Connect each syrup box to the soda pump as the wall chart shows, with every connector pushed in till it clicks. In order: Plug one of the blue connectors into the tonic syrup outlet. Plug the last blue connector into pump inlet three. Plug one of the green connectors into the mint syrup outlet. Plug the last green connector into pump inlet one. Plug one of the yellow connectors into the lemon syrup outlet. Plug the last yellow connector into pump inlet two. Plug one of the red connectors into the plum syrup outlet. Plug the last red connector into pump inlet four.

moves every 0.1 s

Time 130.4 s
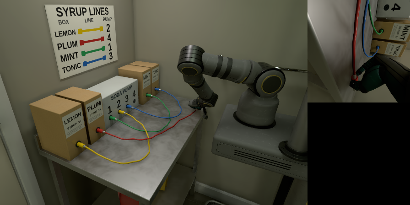C525 R562625510541567562417500555004t513525604i514548605m505537560e532535426

Ri502482492
Rm500500497
hold
hold
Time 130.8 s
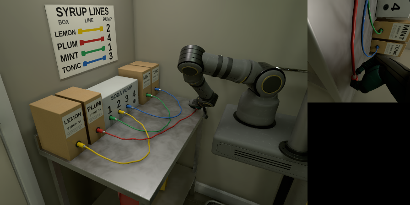C525 R562624511541567562417499555003t512526604i517548606m505537557e532535426

Rt504518494m500500498
hold
R500500500
R500495500t506518493m500500498
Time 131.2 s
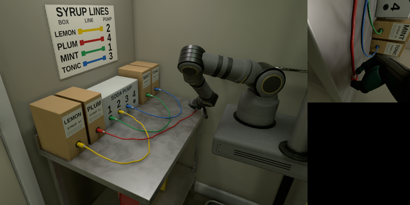C525 R562624511541567562417499555003t512526604i518548606m505537555e532535426

R494488498499498499500
R481481493500493497500
R467477488500486495500i499481491m500501499
R455478485500476493500
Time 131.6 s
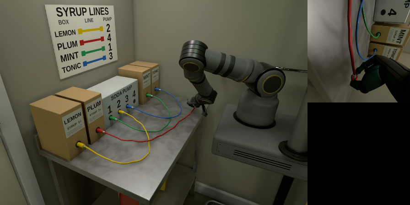C525 R557620509538566564413501550004t513526604i517548606m505537553e533530422

R449481485500469491500t506518494
R448485487501464489500i503483493
R449489488501462489500
R450492490501462489500t500519494
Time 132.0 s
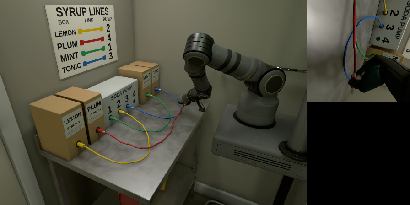C525 R540614505521562575402512517004t518526604i513548605m505538553e535524417

R451494492500462489500e501496500
R451496493500462488500t498518494i503482492e500499504
R451497495500462488500
R451498496500461488500
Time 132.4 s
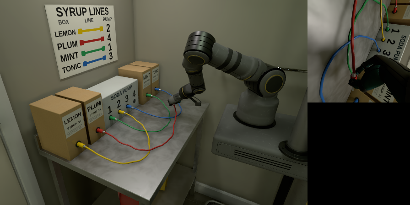C525 R524613503496561579406524477004t516526604i520548606m505538553e535523418

R451499498500461489500i498480490
R450500500500461489500
R449501502500462489500t506518494i498480491e494516518
R446502504501462488500t506519493i503482493
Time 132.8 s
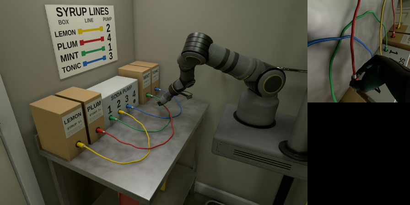C525 R507613502471563572427535441004t514526605i513548605m505538553e535525423

R447504506501464489500
R450505508500470491500t502519493i501481492
R460505509500478493500i497479490
R474503507
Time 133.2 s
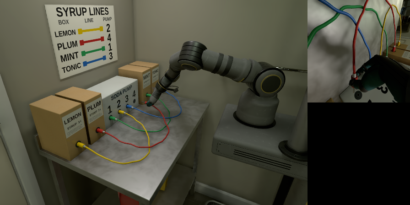C525 R491614504455567560456541421004t516526604i513549606m505538553e533532430

Ri504482492
R496500501500498500500
hold
hold
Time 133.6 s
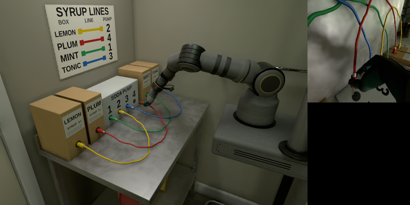C525 R487615505453567557461542418004t518526604i513548606m505538553e533534432

R497499502500495500500t499518493
R495498504499490499500
R493498505499486498500
R493498505499485498500t498518494i504481492
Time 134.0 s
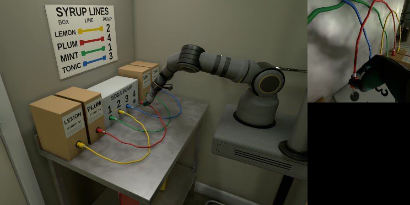C525 R486614506450568553468542415004t518527604i513549606m505538553e533535435

R492498505499489499500
R492498505
R492499504
R492500504500499500500
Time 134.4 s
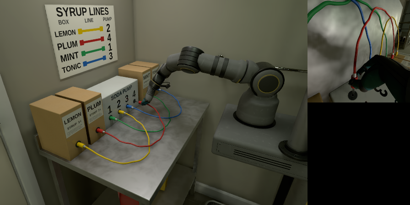C525 R483614507446569548476542412004t516526604i513549606m505538553e534538439

R492501504t498518493
R493501505
hold
hold
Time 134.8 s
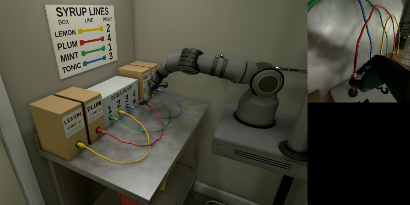C525 R481614508445569547477542412004t516526604i513549606m505538553e534539441

hold
Rt497517494i504480491
hold
hold
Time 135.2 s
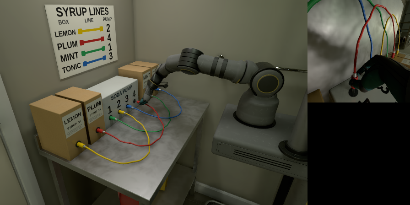C525 R481614508445569547477542412004t516526604i513549606m505538553e534539441

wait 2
R500500499
hold
Rt497518493
hold
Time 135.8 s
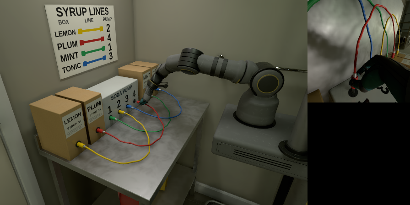C525 R481615508445569548476542412004t516526604i513549606m505538553e534539441

hold
R497500502t496517494i504481491
R495500503t497513496i503485494
R494500503t499504499i501495499
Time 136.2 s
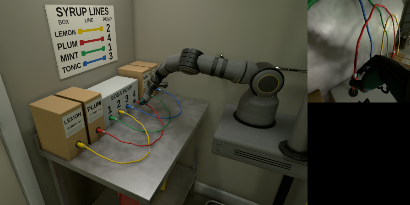C525 R480615509445569548476542412004t515526604i513549606m505538553e534540441

Rt500499500i500501500
R497499501i499501500
R500499500500501500500t499498500i499501499
R506500498501505502500t499498500i499502500
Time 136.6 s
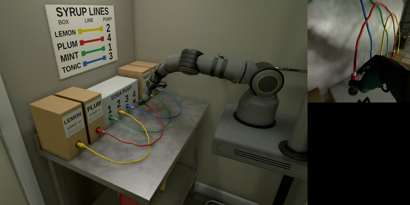C525 R479615509445569548476542412007t516524604i513551606m505538553e534540442

R510501496502510505500t499496500i500506500m500500501e496492481
R514502494503514507500t498496500i500506500m500501503
R515502494503515507500t497503500i500495499m500499510
R511501495502512505500t498506500i501493499
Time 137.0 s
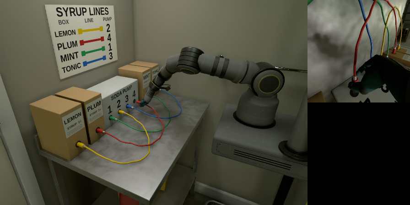C525 R483615507448564556463542417012t514521604i513555606m506538557e533537436

R506501498
Rt500504500i501495500
R501500500t500504500
Rt500504500i500496500
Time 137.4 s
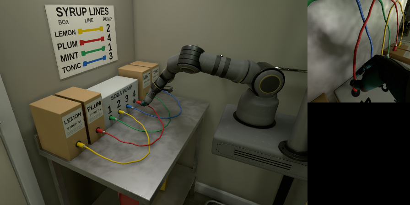C525 R484615507450563560457542420001t513528604i514547605m505537563e533536434

R500500500t500504500i500496500
R499500501t500502499i500497499
R497499502t500508498i501490497m500500498
R493499504t501514495i503485494m500500497
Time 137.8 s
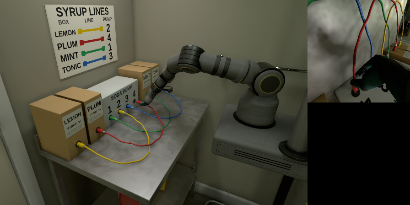C525 R484615507450563559457542420000t513529604i514546606m505537562e533536434

R489499506t501516494i503484493
R485499508t501517494i503483493m500500497
R484499509i501483492
R483499510m500500497
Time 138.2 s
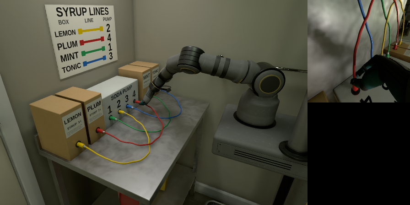C525 R482615508450563559458542420000t514530604i514545606m505537559e533537435

R482500510
R486500508
Rm500500498
hold
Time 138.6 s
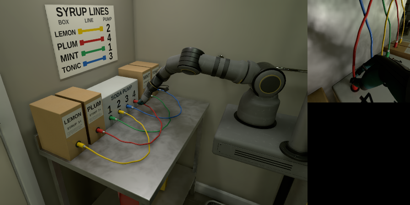C525 R479615510450563559458542420000t516531604i516546606m505537556e533538437

hold
Rm500500498
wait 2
R498501502
R503501499m500501499
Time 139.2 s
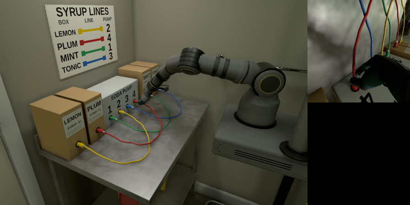C525 R479615510450563559458542420000t516531604i516546606m506537554e533538437

R504501498t498508497i500490495m500500501
Rt497494500i498506499m500500505
Rt497484501i498517500m500499509
R501500500t498483501i498519500m500499507
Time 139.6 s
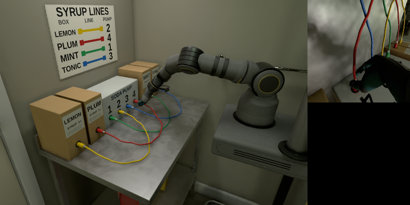C525 R480615509450563560457542420012t513522605i514556606m506536560e533537436

Rt499488500i498514500
Ri499505500
Rt500499500
hold
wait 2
